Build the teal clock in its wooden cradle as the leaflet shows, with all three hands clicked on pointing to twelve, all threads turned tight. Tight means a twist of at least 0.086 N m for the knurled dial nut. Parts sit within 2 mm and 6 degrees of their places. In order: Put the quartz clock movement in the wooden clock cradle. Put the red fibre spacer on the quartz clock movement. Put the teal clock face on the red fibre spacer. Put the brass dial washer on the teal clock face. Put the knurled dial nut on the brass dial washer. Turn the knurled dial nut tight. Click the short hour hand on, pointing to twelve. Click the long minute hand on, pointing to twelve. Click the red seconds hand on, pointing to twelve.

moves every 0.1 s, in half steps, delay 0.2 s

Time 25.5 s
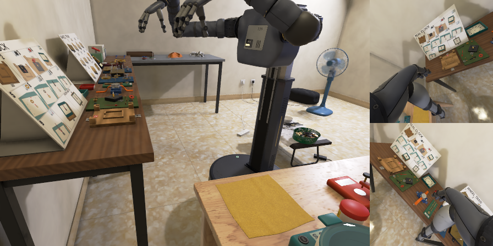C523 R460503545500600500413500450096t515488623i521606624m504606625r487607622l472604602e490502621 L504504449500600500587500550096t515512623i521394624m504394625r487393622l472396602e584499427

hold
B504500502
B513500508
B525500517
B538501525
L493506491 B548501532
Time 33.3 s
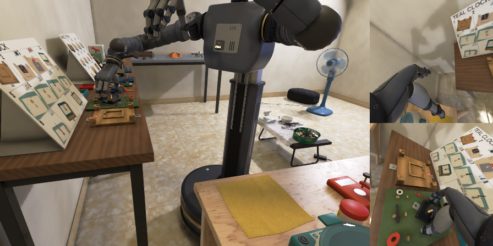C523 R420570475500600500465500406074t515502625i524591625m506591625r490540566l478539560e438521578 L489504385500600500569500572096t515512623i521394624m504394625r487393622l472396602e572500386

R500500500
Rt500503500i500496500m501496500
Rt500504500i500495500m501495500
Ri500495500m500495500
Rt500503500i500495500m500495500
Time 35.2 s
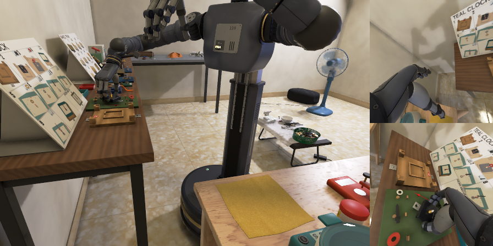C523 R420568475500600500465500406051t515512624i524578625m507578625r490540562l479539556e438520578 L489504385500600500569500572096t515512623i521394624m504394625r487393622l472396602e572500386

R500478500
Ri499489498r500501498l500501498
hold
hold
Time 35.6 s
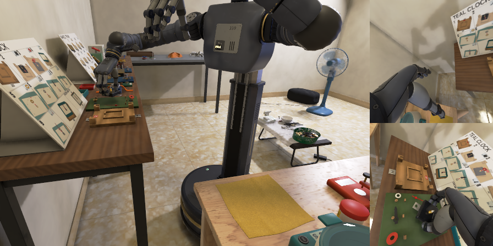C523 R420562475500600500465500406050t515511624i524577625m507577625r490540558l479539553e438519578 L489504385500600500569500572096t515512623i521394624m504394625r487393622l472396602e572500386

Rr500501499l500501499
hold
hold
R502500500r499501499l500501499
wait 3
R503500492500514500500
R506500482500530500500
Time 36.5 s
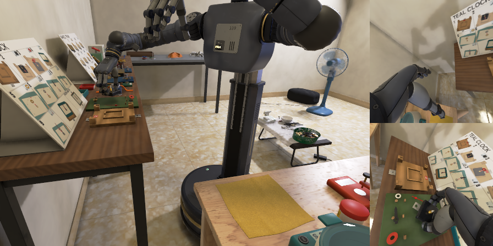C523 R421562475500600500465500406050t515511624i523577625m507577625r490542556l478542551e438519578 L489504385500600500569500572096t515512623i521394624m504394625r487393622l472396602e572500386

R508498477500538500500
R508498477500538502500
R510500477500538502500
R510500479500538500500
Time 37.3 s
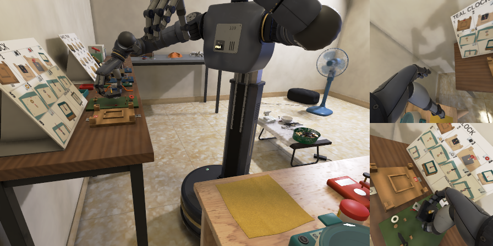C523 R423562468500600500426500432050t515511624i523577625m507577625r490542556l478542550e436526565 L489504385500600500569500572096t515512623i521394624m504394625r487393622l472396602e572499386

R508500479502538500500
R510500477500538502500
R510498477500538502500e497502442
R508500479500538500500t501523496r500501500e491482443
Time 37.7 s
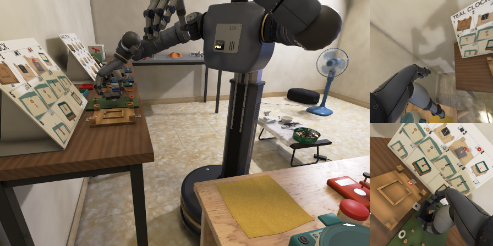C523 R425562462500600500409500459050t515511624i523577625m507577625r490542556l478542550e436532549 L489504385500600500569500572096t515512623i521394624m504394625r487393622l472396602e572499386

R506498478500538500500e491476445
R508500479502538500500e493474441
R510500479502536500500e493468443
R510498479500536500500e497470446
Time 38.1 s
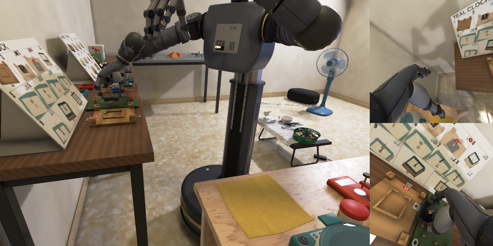C523 R427562457500600499401500487050t515511624i523577625m507577625r490543556l478542550e434528537 L489504385500600500569500572096t515512623i521394624m504394625r487393622l472396602e572499386

R508498477500538500500e499468444
R508500477500538500500e501466444
R508498479500538500500e505468446
R508498479500538498500e507464446
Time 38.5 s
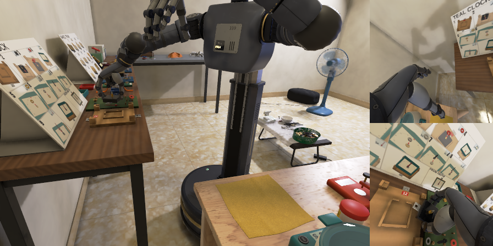C523 R429562453500600500401500512050t515511624i523577625m507577625r490543556l478542550e434523528 L489504385500600500569500572096t515512623i521394624m504394625r487393622l472396602e572500386

R508498479500538500500e507452446
R508498479500538500500e509450447
R508498477500538500500e512454451
R508500477500538500500e519468447
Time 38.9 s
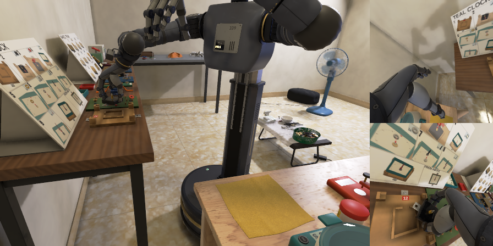C523 R430562448499600500410500543050t515511624i523577625m507577625r490543556l478542550e435512514 L489504385500600500569500572096t515512623i521394624m504394625r487393622l472396602e572499386

R510500477500538500500e520470452
R510500477500536500500e522474454
R508502477500536500500e526480452
R508504479500538498500e528478454
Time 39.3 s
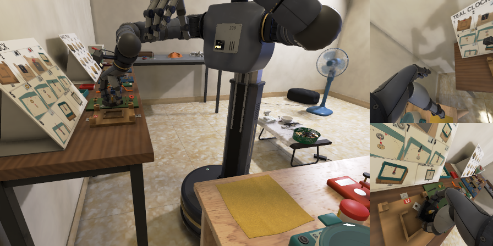C523 R432562443499600500425500567050t515511624i523577625m507577625r490543556l478542550e440505503 L489505385500600500569500572096t515512623i521394624m504394625r487393622l472396602e572500386

R507506485500538498500e526478460
R505508488500538500500e525478462
R503508488500538500500e525480466
R503508492500536500500e525486468
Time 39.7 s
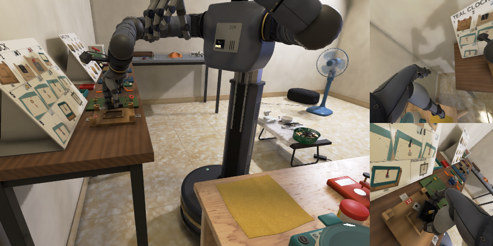C523 R434564439500600501447500585050t515511624i523577625m507577625r490543556l478542550e446501494 L489505385500600500569500572096t515512623i521394624m504394625r487393622l472396602e572500386

R502512496500532500500e520494478
R500512498498524500500e513496483
R500510500500514500500
hold
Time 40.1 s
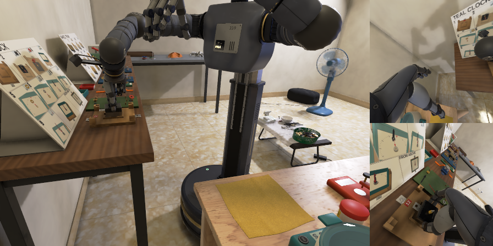C523 R434565437500600500469500595050t515511624i523577625m507577625r490543556l478542550e449499489 L489504385500600500569500572096t515512623i521394624m504394625r487393622l472396602e572499386

R500500500500500500500
hold
hold
hold
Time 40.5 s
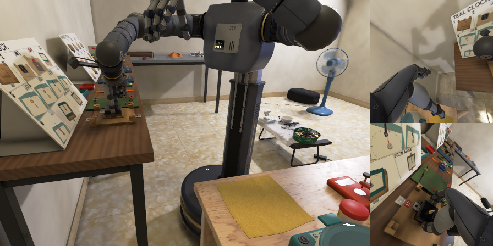C523 R434567437500600500475500597050t515511624i523577625m507577625r490543556l478542550e451499488 L489504385500600500569500572096t515512623i521394624m504394625r487393622l472396602e572499386

R502502500505500510500
R502504498510500519500
R502504496509500517500
R502504498505500508500
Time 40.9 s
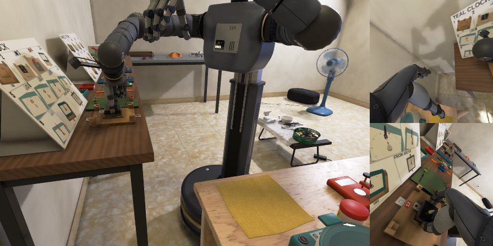C523 R434567437493600504474495597050t515511624i523577625m507577625r490543556l478542550e453500486 L489504385500600500569500572096t515512623i521394624m504394625r487393622l472396602e572499386

R502504500
R504502498
R506500497
hold
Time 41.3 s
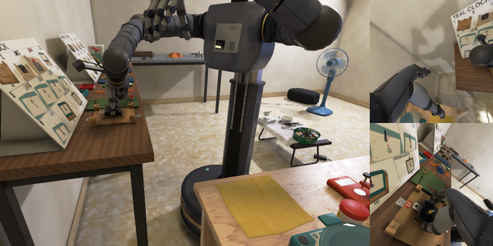C523 R434568437489599506475491596050t515511624i523577625m507577625r490543556l478542550e454500484 L489504385500600500569500572096t515512623i521394624m504394625r487393622l472396602e572499386

R502500498496500496500
R500502500495500492500
R498504500493500487500
R498504500493500487500
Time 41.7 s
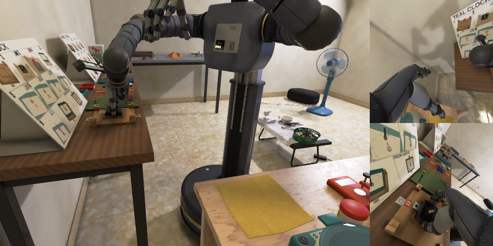C523 R435568437491599505475493597050t515512624i524578625m507578625r490543556l478542550e454501484 L489504385500600500569500572096t515512623i521394624m504394625r487393622l472396602e572499386

R498504502495500492500
R498504502495500494500
R498504502
R498502502
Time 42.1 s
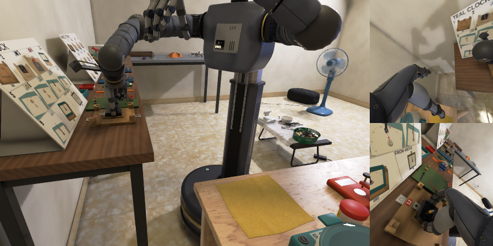C523 R435569437499600500474500597050t515512624i524578625m507578625r490543556l478542550e451501487 L489504385500600500569500572096t515512623i521394624m504394625r487393622l472396602e572499386

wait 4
R498502502
hold
hold
hold
Rt501512499i500494499m499494499
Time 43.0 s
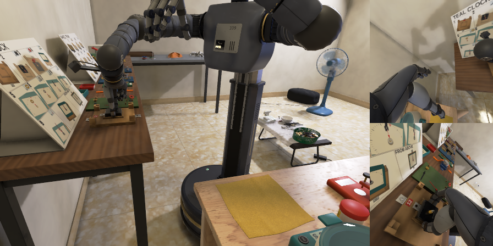C523 R434570437500600500474500597050t515511624i523577625m506577625r490543556l478542550e451501488 L489504385500600500569500572096t515512623i521394624m504394625r487393622l472396602e572499386

Rt500501500i500500501m500500501
Rt500499500i500502500m500502500
Rt500498500i500503500m500503500
Rt500497500i500504500m500504500
Rt500495500i500508500m500510500r500499502l500499501
Rt500496500m500511501r500497503l501498505
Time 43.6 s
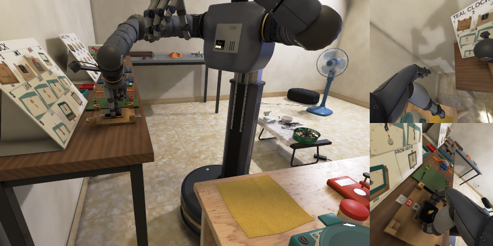C523 R434570437500600500474500597055t515509624i524579625m506578625r490543556l478542550e451501488 L489504385500600500569500572096t515512623i521394624m504394625r487393622l472396602e572499386

Rt500499500m500509501r500498506l501499504
Rt500501500m500502500r500499504l500500504
Rm500499500l500499504
R500492500m500498500r500500502
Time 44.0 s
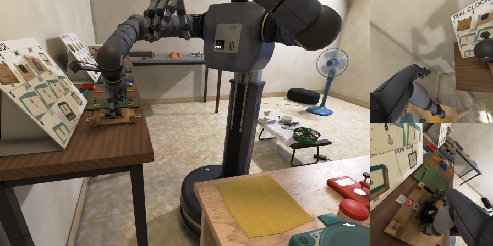C523 R434570437500600500474500597068t515505624i524587625m506589625r490540560l478540554e451501488 L489504385500600500569500572096t515512623i521394624m504394625r487393622l472396602e572499386

R500480500r500500502l501499503
R500466500r500500502
R500454500r500500502
R500456500r500500502e500466498
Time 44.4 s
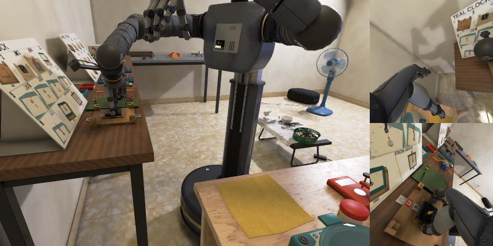C523 R434567437500600500474500597066t515506624i524587625m506587625r490540563l478539559e450499488 L489504385500600500569500572096t515512623i521394624m504394625r487393622l472396602e572499386

R500466500e502468500
R502480500r500500501e502480496
R500490502
hold
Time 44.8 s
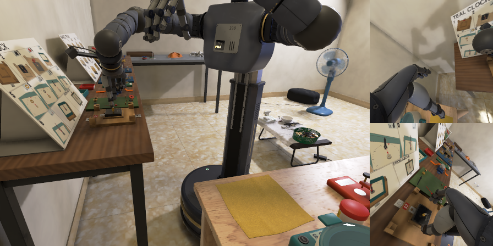C523 R434559437500600500474500597066t515506624i524587625m506587625r490540565l479539559e450493488 L489504385500600500569500572096t515512623i521394624m504394625r487393622l472396602e572500386

hold
hold
Ri500501500m500499500
Rt500496501i498506501m499487496
Rt500490501i495513501m499466480
